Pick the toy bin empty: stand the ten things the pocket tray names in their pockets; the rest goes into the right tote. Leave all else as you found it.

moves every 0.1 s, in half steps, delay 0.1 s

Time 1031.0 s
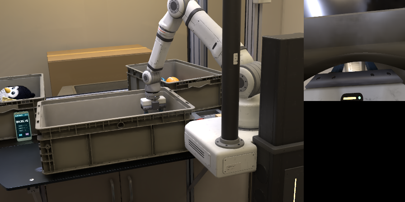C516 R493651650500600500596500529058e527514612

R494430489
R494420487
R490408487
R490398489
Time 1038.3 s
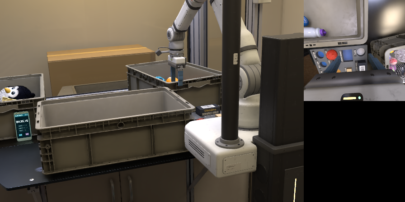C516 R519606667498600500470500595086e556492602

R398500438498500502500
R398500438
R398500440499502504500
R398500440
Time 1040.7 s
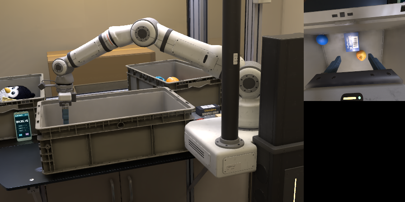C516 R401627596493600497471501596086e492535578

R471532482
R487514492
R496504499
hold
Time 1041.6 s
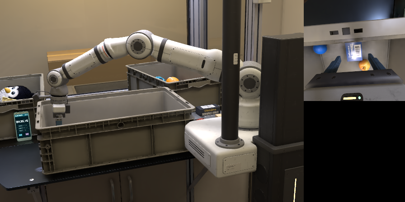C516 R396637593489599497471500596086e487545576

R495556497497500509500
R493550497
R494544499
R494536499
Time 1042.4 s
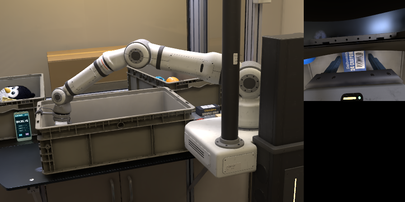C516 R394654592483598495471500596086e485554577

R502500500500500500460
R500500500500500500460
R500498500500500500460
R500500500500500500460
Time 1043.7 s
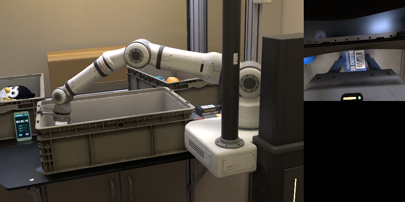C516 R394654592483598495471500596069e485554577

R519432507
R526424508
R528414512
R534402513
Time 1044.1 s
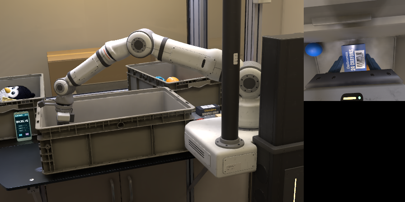C516 R397643593483598495471500596069e488542577

R539394514
R541390516
R550394523
R561400529
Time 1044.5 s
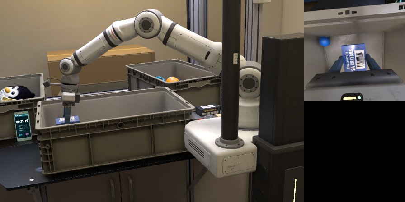C516 R405622596483598495471500596069e497525578

R576418535
R589436539
R602462545
R608480548
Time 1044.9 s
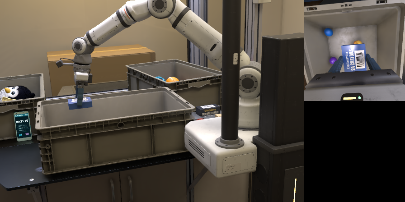C516 R419605603483598495471500596069e510509579

R611492550
R609496550
R609500550
R610500548
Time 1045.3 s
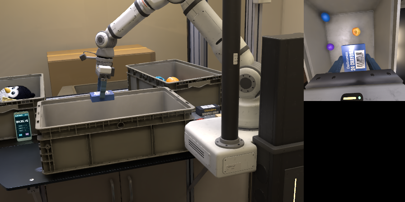C516 R441602614483598495471500596069e525498582

R610500548
R610500548
R609500550
R609500550
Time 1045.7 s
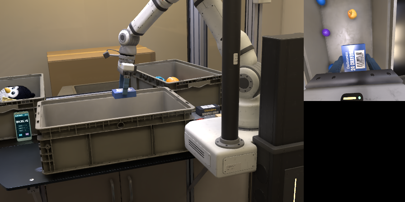C516 R464602624482598495471500596069e537491584

R609498550
R609498550
R609500550
R611500550
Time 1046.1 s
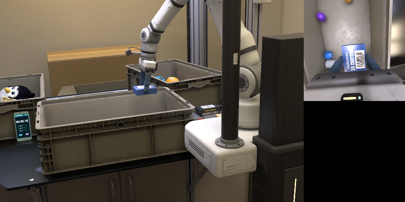C516 R486602634482598495471500596069e549487586

R611500550
R609500550
R609500550500498498500
R609500550
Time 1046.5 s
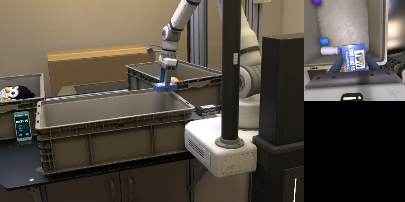C516 R508603645482598495471500596069e558485588

R609498550
R609502550
R604518549
R594540547
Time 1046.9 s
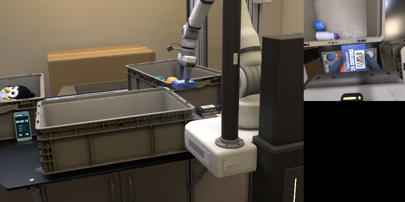C516 R530603655483598494470500596069e566484592

R568570534
R539596520
R515612508
R501614504
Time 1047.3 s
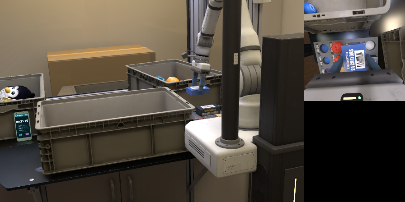C516 R545616662483598494470500596069e569489603

R496608501
R496600499
R496582499
R496560499
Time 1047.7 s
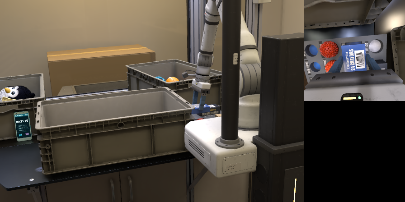C516 R545638662483598494470500596069e566500619

R498532498
R500512498
R500500500
hold
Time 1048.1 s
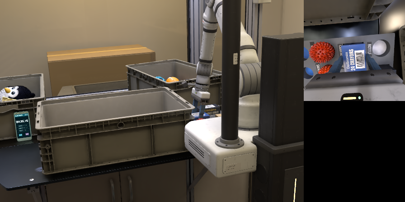C516 R544647662483598495470500596069e564506624

hold
hold
R498502498
R495508497502500500500
R497512496
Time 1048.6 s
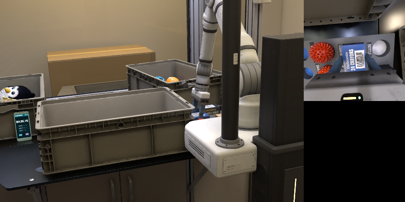C516 R544647662483598495471500596069e564506624

R500514498
R502518500
R500520500
R500514500
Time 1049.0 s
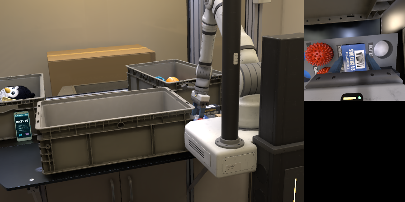C516 R544651662483599495471500596069e563508626

hold
hold
hold
R500500500500500500511
hold
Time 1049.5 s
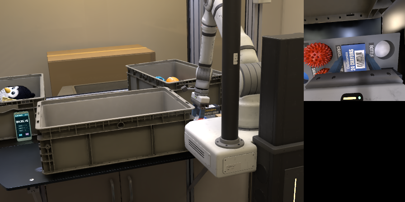C516 R544652662483599495470499596069e563509627

hold
hold
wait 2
R502484500
R502460500
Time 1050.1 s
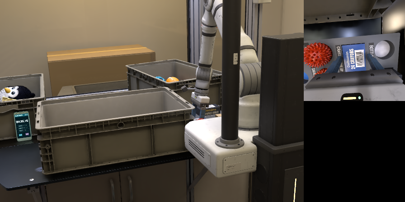C516 R544652662483599495470499596080e563509627

R502432500
R500414498500502500500
R493400495
R482394491500502500500
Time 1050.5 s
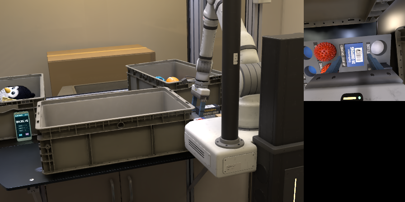C516 R544640662483599496471499596080e565501619

R472390486500504500500
R463390483500508500500
R448400477500512500490
R429418470502518500500
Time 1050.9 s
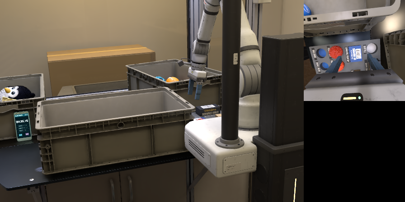C516 R539618659483599497474499597080e566490603

R410442463502524500500
R399468459502530502500
R392486455503532504500
R390496454503534504500
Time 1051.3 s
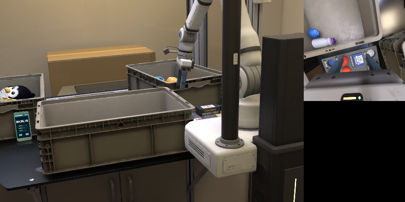C516 R522605652483599501490497599070e563484590

R390500454503534504500
R390500456503534504500
R390500456501534506500
R388500456501534506500
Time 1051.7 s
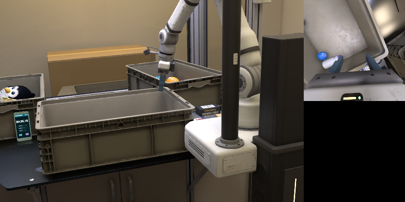C516 R500605642483598507514495599070e555484585

R388500454503534506500
R388500454503534508500
R390500454503534508500
R390500456501534508500
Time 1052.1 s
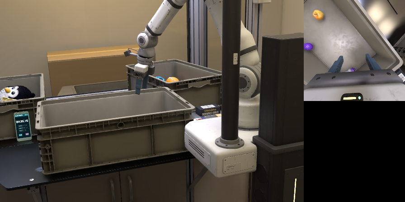C516 R477605633482597514537494593070e545487582

R390500456501534508500
R390504456501534510500
R392512455503532510500
R394524455503528508500
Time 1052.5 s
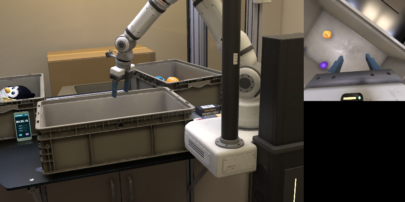C516 R455605624481596519558495581070e533492579

R398534457501524508500
R403542460501522508500
R410550463501520508500
R414560464501516506500
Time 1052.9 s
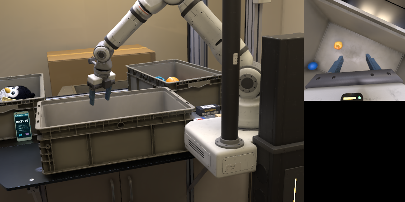C516 R434611615481595525572497569070e518501576

R420566467501514506500
R427570471501510504500
R440564475501508504500
R452552479501506504500
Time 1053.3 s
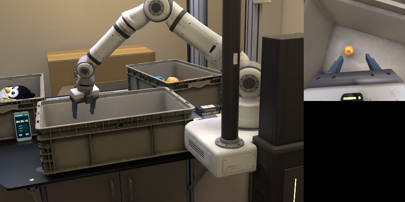C516 R417624608480594527579499561070e503515574

R470532488
R485516494
hold
hold
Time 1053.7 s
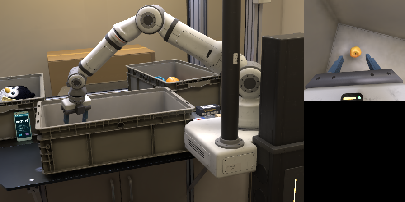C516 R410632604480594528581500559070e497523573

hold
hold
R502522502500504500500
R503544504500506500500
R501562506500506498500
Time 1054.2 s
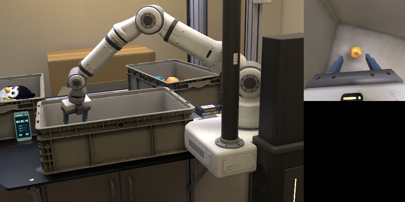C516 R410633605480594528582500558070e497524573

R500562510500506500500
R498558510498506500500
R496550511
R494540511
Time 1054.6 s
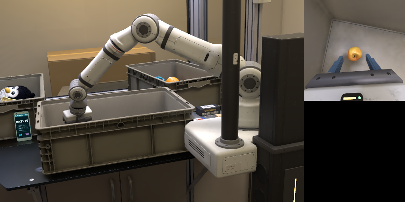C516 R410646606482594529584500554070e492532574

R495534509
R497520507
R498508502
hold
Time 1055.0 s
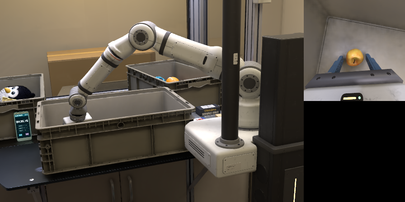C516 R409653608482594528584500554070e490538576

R500498500500500500460
R500500500500500500460
R500500500500500500460
hold
R502500500500500500460
